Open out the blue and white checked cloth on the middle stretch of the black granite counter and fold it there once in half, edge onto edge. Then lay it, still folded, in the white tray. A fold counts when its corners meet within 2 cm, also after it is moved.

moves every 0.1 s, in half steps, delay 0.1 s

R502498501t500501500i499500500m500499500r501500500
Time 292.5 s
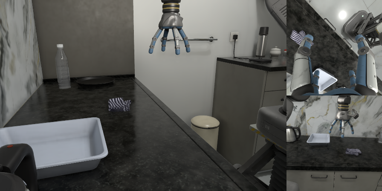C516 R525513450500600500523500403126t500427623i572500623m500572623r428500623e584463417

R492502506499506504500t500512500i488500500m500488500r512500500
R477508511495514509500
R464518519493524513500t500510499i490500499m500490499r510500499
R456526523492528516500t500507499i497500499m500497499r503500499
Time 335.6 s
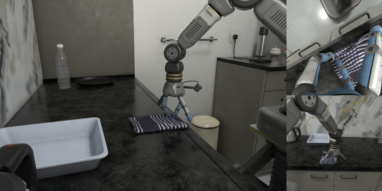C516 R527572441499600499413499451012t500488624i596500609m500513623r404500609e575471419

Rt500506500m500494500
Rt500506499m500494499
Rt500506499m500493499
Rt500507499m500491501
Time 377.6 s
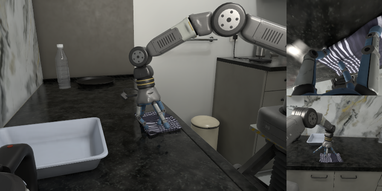C516 R507572418516598487589491544035t500475624i596500609m500524623r404500609e559490411

R487476525511504512500t500500499i503500496
R477488541519508519500t500502499i500500499
R475494542518508521500t500503499i499500501
R479496535515506518500
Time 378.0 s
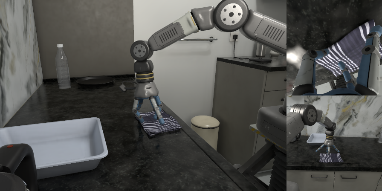C516 R503568424507600495592496540036t500475623i596500609m500524623r404500609e561487411

R489496519507504511500
Ri503500498
hold
Ri501500499
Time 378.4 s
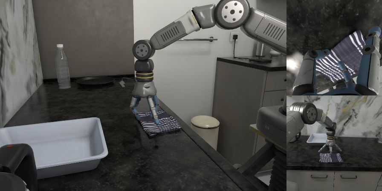C516 R501568427500600500593500537034t500476623i595500609m500524623r404500609e562485412

R503500499
R503506499
R502512501502498501500
R502516501
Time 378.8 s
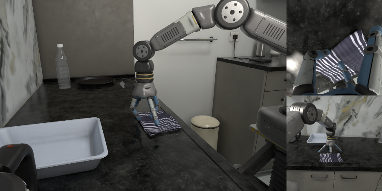C516 R501569427500600500593500537034t500476623i596500609m500524623r404500609e562485411

R502516501500500500500
R502512501
hold
R502500501
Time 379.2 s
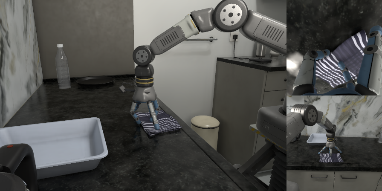C516 R501572427500600500593500538034t500476623i596500609m500524623r404500609e561487412

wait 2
Rt500504500m500496500
hold
Rt500504500
Rt500504500m500496500
Rt500504500m500496500
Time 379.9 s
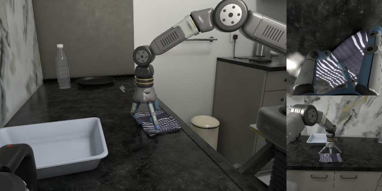C516 R501573427500600500593500538027t500480623i596500609m500521623r404500609e561487412

Rt500504500m500496500
Rt500505500m500496500
Rt500505500m500496500
Rt500505500m500496500
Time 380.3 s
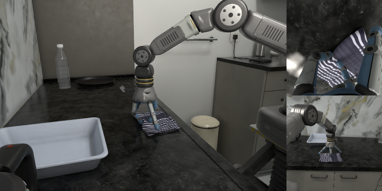C516 R501573427500600500593500538019t500485623i596500609m500517623r404500609e561487412

Rt500505500m500495500
Rt500505500m500495500
Rt500505500m500495500
Rt500505500m500495500
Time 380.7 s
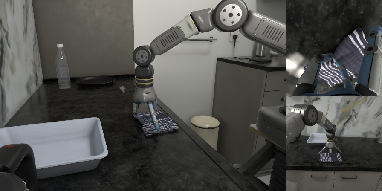C516 R501573427500600500593500538008t500491623i596500609m500512623r404500609e561487412

Rt500505500m500495500
Rt500506499m500494499
Rt500507499m500493499
Rt500505497m500494497
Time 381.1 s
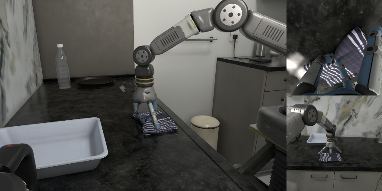C516 R501572427500600500593500538003t500494625i596500609m500510625r404500609e561487412

Rt500510494i498500502m500486493r501500500
Rt500515491i495500504m500480488r504500503
Rt500517491i495500504m500478487r506500505
R502498501i495500504r505500504
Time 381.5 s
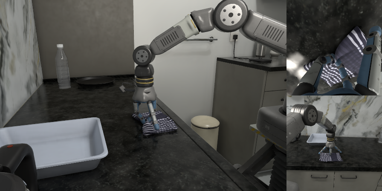C516 R501572427500600500593500538002t500494625i594500610m500510625r407500612e561487412

R502492501i495500504r504500503
R499480496500496500500i495500504r503500502
R491456484500486500500i494500504
R483436471500478500500i495500503r501500501
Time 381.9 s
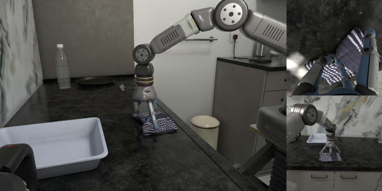C516 R501571427500600500592500539001t500495625i588500615m500510625r414500617e561486411

R479432459500474500500
R477438450499474502500i496500502
R480444442499478502500i495500503
R480448436500480500500
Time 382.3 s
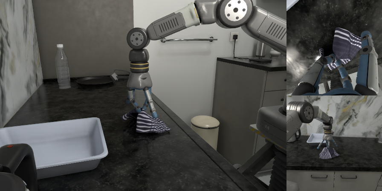C516 R496558418500600500584500555001t500495625i583500618m500510625r416500618e561484407

R480456431500482500500i496500502
R476466430499488502500i498500501
R467478431498498506500
R457486434499508510500i499500500
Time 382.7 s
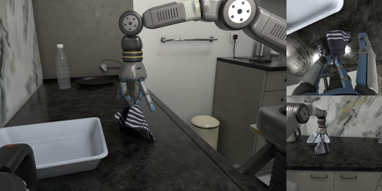C516 R491548403499600501576500565001t500495625i578500621m500510625r415500618e559487400

R452490439495520520500
R452492445493530525500i499500500
R456492455493532525500i498500501
R465496467493528521500
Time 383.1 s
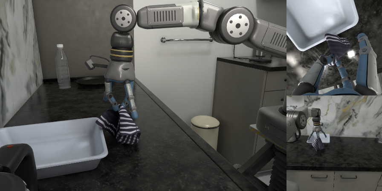C516 R480546390487599499584512554001t500495625i577500621m500510625r415500618e556495393

R480498485
R495498496498504506500
hold
hold
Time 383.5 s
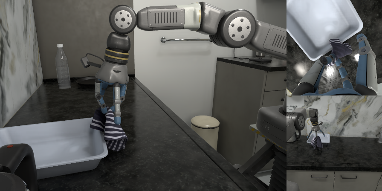C516 R475546385477597498588521542001t500495625i575500622m500510625r415500618e556495391

hold
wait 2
R503498503
hold
hold
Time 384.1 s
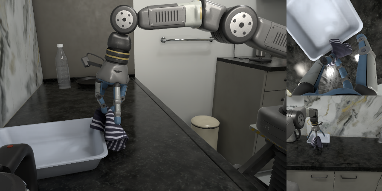C516 R475546385477597498588522542001t500495625i575500622m500510625r415500618e556494391

R486514497498502506500
R468532493497502514500
R459538490498502518500
R457534489497502520500t500516490
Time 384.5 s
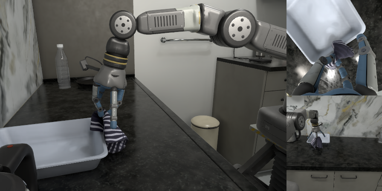C516 R471550385472596498587526541001t500495625i575500622m500510625r415500618e555497391

R456532491496500524500
R455528490497500527500
R453526490496500528500
R449524488496500530500
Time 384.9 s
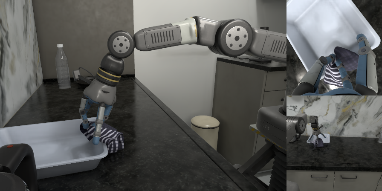C516 R461557382457590496582541540001t500495625i575500622m500509625r415500618e554502390

R451524489495500532500
R453522490494500534500
R455520490496500535500
R456518491496500535500
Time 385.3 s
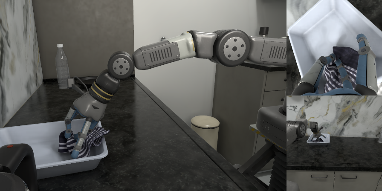C516 R449562379437577493570560539001t500495625i575500622m500509625r415500618e553508390

R463516491494500534500
R470512494495500532500
R484504497497500520500
hold
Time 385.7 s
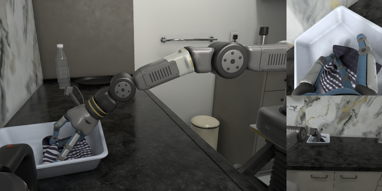C516 R441566377420560491553576537001t500494625i575500622m500509624r415500618e552516389

R502496501499500502500
hold
hold
R505474504502500494500
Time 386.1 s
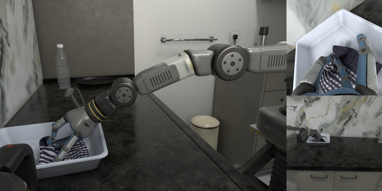C516 R440566377418557491550579536001t500494625i575500622m500509624r415500618e552516389

R510448508502500488500
R515434512502500484500
R521436514502500482500
R526438516502502482500
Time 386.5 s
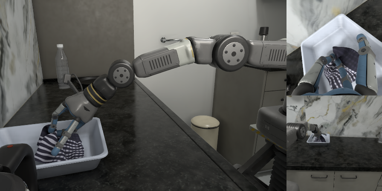C516 R442556379424564492557573537001t500494625i575500622m500509624r415500618e553511390

R533442516500504481500
R533450516500504481500
R529462514500504483500
R518480509
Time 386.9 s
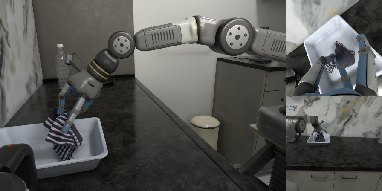C516 R448545382433574494568564536001t500495625i575500622m500509625r415500618e554501391

hold
R504498501501500498500
hold
R502498501
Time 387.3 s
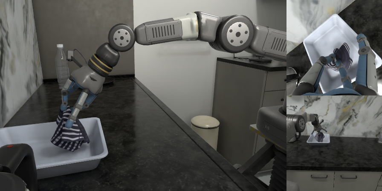C516 R450544382436576495570562536001t500495625i575500622m500509625r415500618e555499391

hold
hold
hold
hold
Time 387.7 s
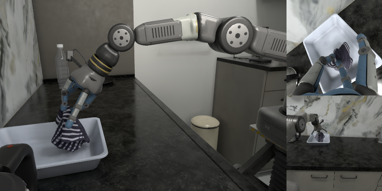C516 R450544382436576495570562536001t500495625i575500622m500509625r415500618e555500391

hold
hold
hold
hold
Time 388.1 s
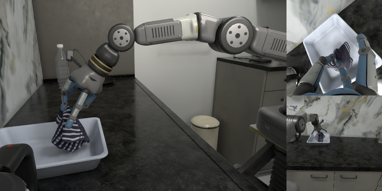C516 R450544382436576495570562536001t500495625i575500622m500509625r415500618e555500391

hold
hold
hold
hold
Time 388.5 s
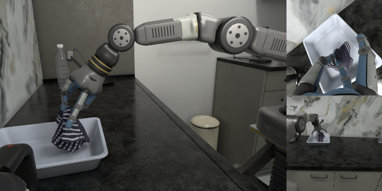C516 R449544382436576495570562536001t500495625i575500622m500509625r415500618e555500391

hold
hold
hold
R508472503500498500500
R518446504501498496500
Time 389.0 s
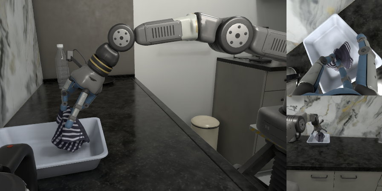C516 R450544382436576494570562536001t500495625i575500622m500509625r415500618e555500391

R536436506504498489500
R552440510503498480500
R564454512504498472500
R571470514503500467500
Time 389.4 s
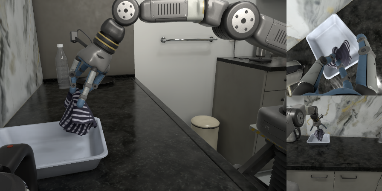C516 R458531384444583495576553538001t500495625i575500622m500509625r415500618e557492391

R575484516504500463500
R575492516504500463500
R574500518502502463500
R574506518502502463500
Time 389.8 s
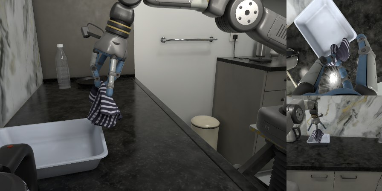C516 R474528386467594498587531539001t500495625i575500622m500510625r415500618e559487392

R570514518502502463500
R564522516502502463500
R555538513502504471500
R545550511502504482500
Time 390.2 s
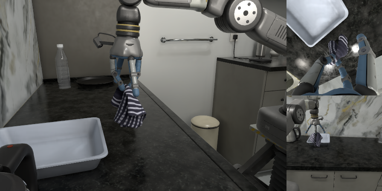C516 R488533390493600499592506538001t500495625i575500622m500510625r415500618e559488393

R533548509501502490500
R521540505
R512522502
hold
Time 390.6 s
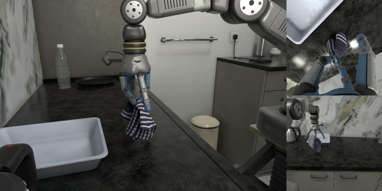C516 R494543391500600500593500536001t500495625i575500622m500510625r415500618e562482394

hold
hold
hold
hold
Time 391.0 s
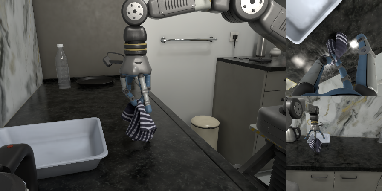C516 R494543391500600500593500536001t500495625i575500622m500510625r415500618e563481394

hold
hold
hold
hold
hold
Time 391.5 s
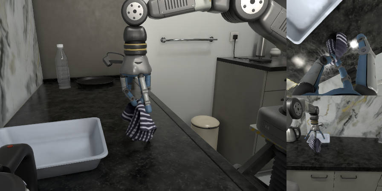C516 R494543391500600500593500536001t500495625i575500622m500510625r415500618e563481394

hold
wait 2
R485512499
R470526496
R463534491499500502500
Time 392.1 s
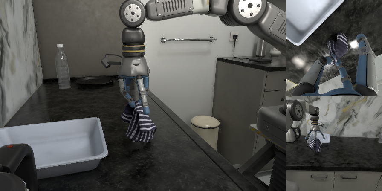C516 R492545391500600500593500536001t500495625i575500622m500510625r415500618e561483394

R463534491500500506500
R463532491498500512500
R463528491498500516500
R459522490498500523500
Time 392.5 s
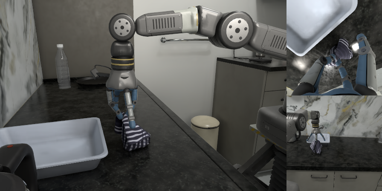C516 R483552388494600499593506536001t500495625i575500622m500510625r415500618e555497393

R453514488498500525500
R452508485497500527500
R451508487497500527500
R453504488497500527500
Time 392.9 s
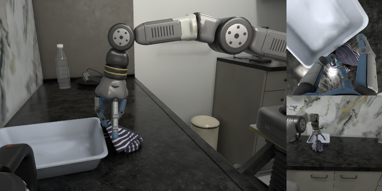C516 R473556385476597498590523536001t500495625i575500622m500510625r415500618e554500392

R453504488497500527500
R453504488497498527500
R459504490498498525500
R477500494498498516500
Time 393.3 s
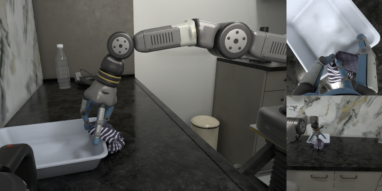C516 R462557383459591496584540536001t500495625i575500622m500510625r415500618e554503391

R494498500
hold
hold
hold
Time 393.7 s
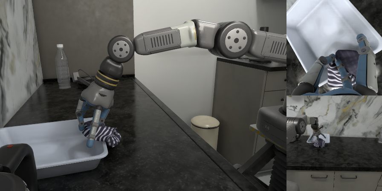C516 R460558382454589496582544537001t500495625i575500622m500510625r415500618e554503390

hold
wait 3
R509476503501500496500
R521454505501500492500
R535444510500500487500
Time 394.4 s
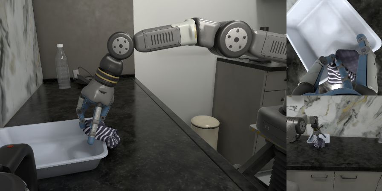C516 R461554383456590496583542537001t500495625i575500622m500510625r415500618e554502391

R546448514502500482500
R555456517503500473500
R562468517504502470500
R565482519502500469500
